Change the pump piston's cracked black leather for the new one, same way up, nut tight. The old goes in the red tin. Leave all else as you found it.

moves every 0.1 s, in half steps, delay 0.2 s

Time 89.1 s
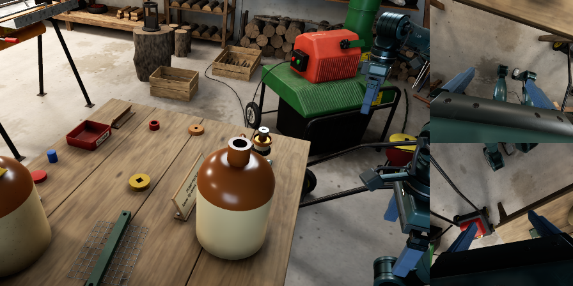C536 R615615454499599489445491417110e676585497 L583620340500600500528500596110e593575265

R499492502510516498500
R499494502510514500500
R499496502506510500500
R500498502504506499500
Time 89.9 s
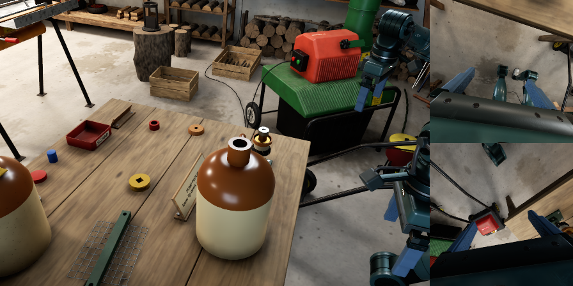C536 R614613455500600501431501428110e670584496 L583620340500600500528500596110e593575265

hold
B505498505
B515495518
R498502500500500500500 B530491535
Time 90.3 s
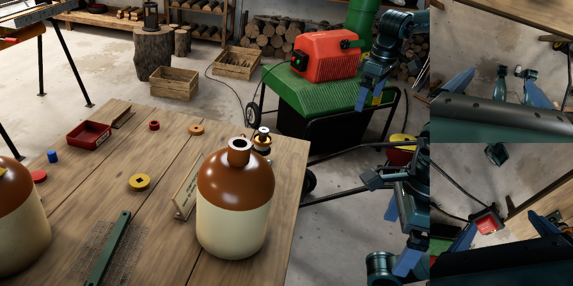C536 R614613455500600500430500428110e675565495 L583620340500600501528499596110e593576265

B543487550
B553484562
B558483568
B560484570
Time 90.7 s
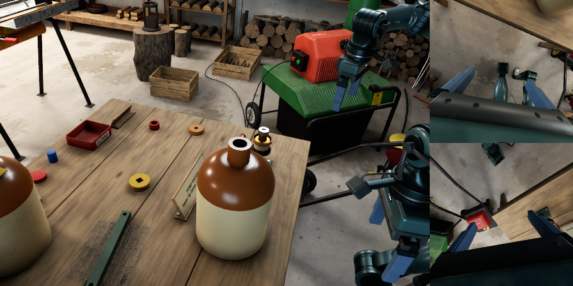C536 R592613454500600500439500421110e655565500 L575620336500600501517499599110e592576264

B558484567
B552486560
B541488549
B529491535
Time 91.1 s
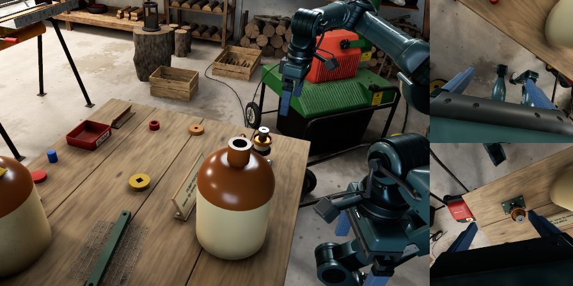C536 R553613447500600500455500410110e606565505 L560620328500600501498499600110e591576261

B514495517
hold
hold
hold
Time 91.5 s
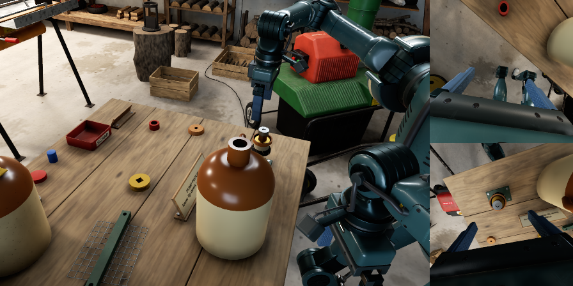C536 R537613442500600500463500407110e579565503 L554620324500600501489499599110e591576259

hold
hold
hold
R502512501500500500493
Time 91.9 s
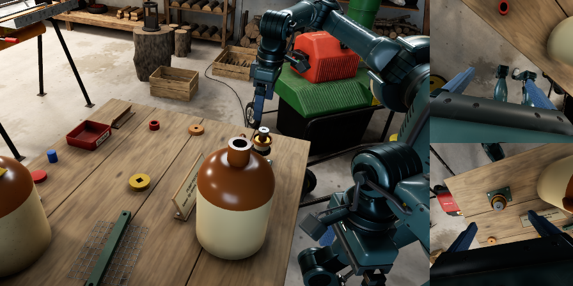C536 R538613442500600500463500407110e580565503 L554620324500600500489500599110e591576259

R504526501500500500480
R509542502
R511550503500500500480
R511554503
R509548502500500500481
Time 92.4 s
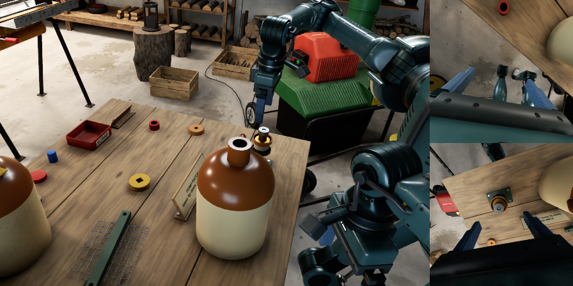C536 R539618442500600500463500407090e581567504 L554620324500600500489500599110e591576259

R506538500
R502530501500500500482
R500526500
R500524500500500500489
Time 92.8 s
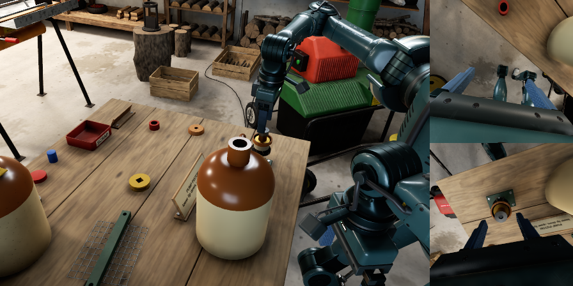C536 R541628442500600500463500407062e582570505 L554620324500600500489500599110e591576259

R500518500
R500514500
hold
hold
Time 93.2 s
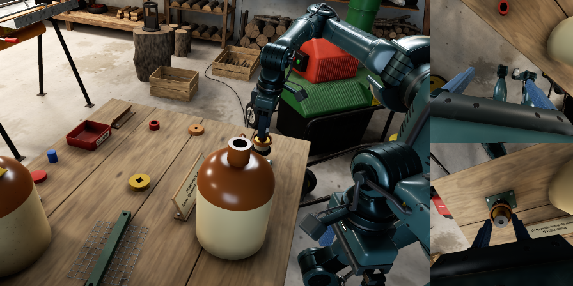C536 R541632442500600500463500407043e581572505 L554620324500600500489500599110e591576259

hold
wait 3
R500498500
hold
R500498500500500500473
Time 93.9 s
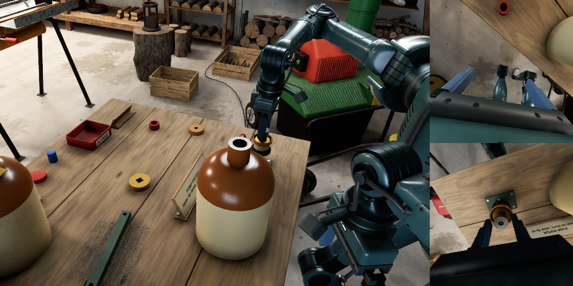C536 R541633442500600500463500407043e581572505 L554620324500600500489500599110e591576259

hold
hold
hold
R500500500500498500500
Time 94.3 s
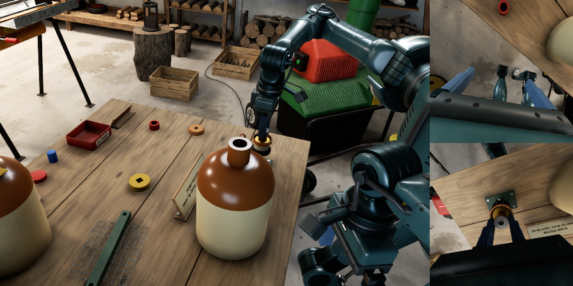C536 R541633442500600500463500407030e581572505 L554620324500600500489500599110e591576259

R500500500500484500500
R500500500500464500500
R500500500500432500500e500496498
R500500500500404500500
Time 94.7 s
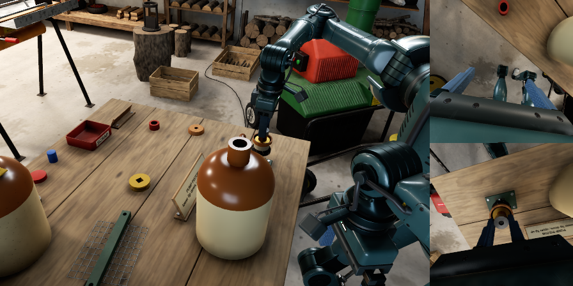C536 R541633442500600500469500405029e581572505 L554620324500600500489500599110e591576259

R500500500500388500500
R500500500500386500500
R500500500502388500500e500496500
R500500500502388500500
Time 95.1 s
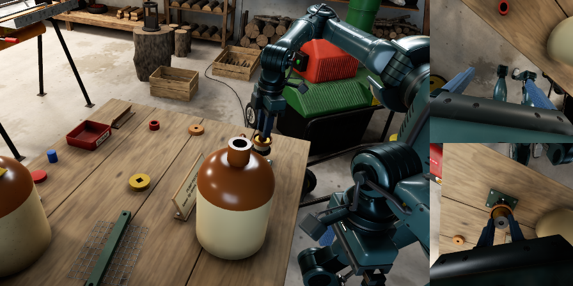C536 R541633442500600500537500407029e582572505 L554620324500600500489500599110e591576259

R500500500502386500500
R500500500502386500500
R500500502502388500500
R500500502502388500500e500498500
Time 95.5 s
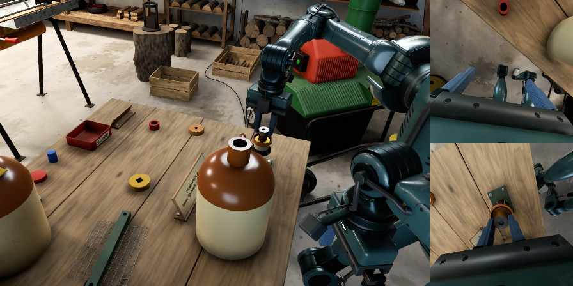C536 R541633442500600499592500462029e582572505 L554620324500600500489500599110e591576259

R500500502502386500500
R500500500502386500500
R500500500502386500500
R498500500502386500500e497494497
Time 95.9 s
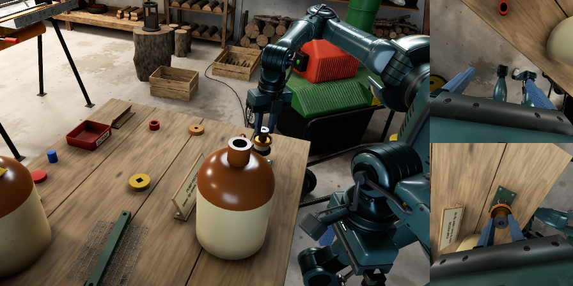C536 R541633442500600499592501540029e582573505 L554620324500600500489500599110e591575259

R498500500502386500500
R498500500502386500500
R498500500502386500500
R498500500504386499500
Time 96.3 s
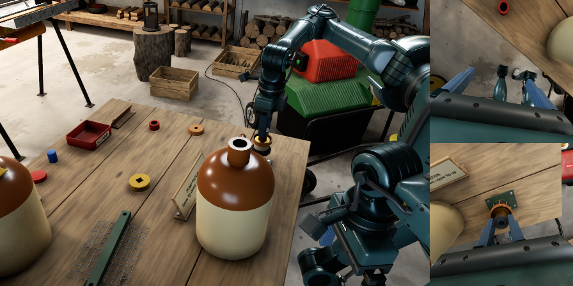C536 R541633442500600499534501594029e582572505 L554620324500600500489500599110e591576259

R498500500504388499500e495496497
R498500500502394500500
R498500500502432500500
R498500499502470501500
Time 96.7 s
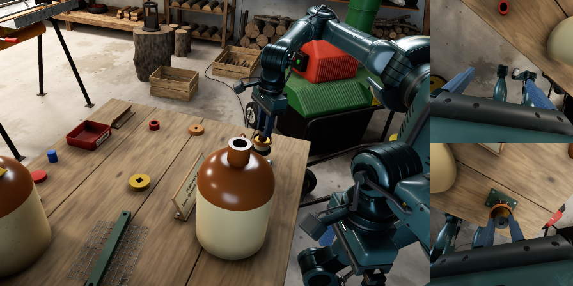C536 R541633442500600499456501590029e582573505 L554620324500600500489500599110e591576259

hold
hold
R498500499500508502510
R498500499500520502508
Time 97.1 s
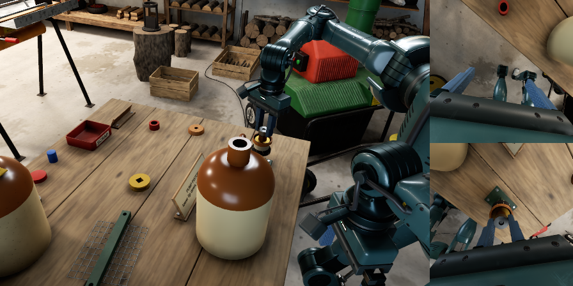C536 R541633443501600500437501578029e582573505 L554620324500600500489500599110e591576259

R500500500500552502500
R502500500500586500500
R500500500500606500500e500492500
R500500500500608500500
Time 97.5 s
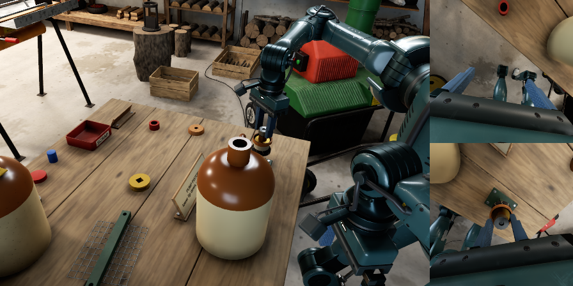C536 R541633442500600500459500591037e581573505 L554620324500600500489500599110e591576259

R500500500500608502500
R500500500500608502500
R500500500498610500500
R500500500498608500500e502496501
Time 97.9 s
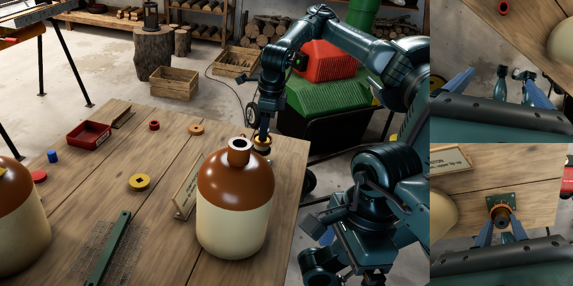C536 R541633442500600500535500594037e581573505 L554620324500600500489500599110e591576259

R500500500500608500500
R500500500500608500500
R500500500499610502500
R500500502500608502500e502496501
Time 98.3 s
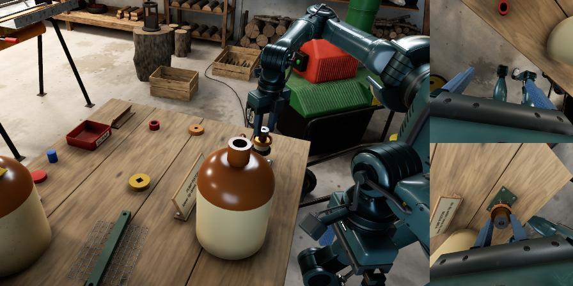C536 R541633442500600500591500542037e581572505 L554620324500600500489500599110e591576259

R500500500500608500500
R500500498500608500500
R500500500498608500500
R500500500499608502500e502494500
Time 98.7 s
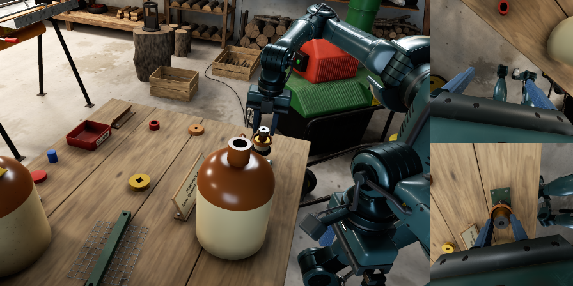C536 R541633442500600500594500467037e581572505 L554620324500600500489500599110e591576259

R500500500500608502500
R500500500500608500500
R500500500498610500500
R500500500498608500500
